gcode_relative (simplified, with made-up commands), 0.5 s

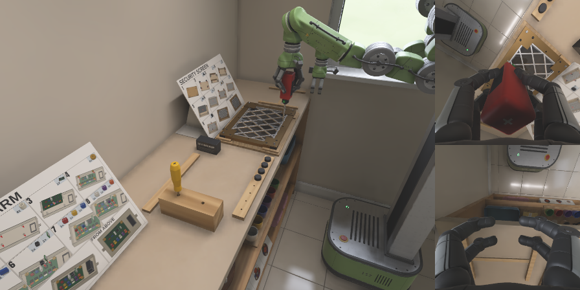R 460 -195 70, 0 0 -100, -10 100 0, 36, tips 18 -26 131, 18 26 131, -18 26 131, -18 -26 131. L 533 208 236, 0 -1 -100, 83 56 0, 20, tips 20 18 145, 18 -18 144, -18 -16 145, -18 18 145. Base. Camera 320 1267 676, 37 -74 -56, -90 -44 -3

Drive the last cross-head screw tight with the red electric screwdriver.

T1 G91 G1 X0.0 Y0.3 Z0.1 A0.0 B0.0 C0.0 S35.8
T2 G91 G1 X0.3 Y103.5 Z-8.3 A0.0 B0.3 C9.5 S5.1
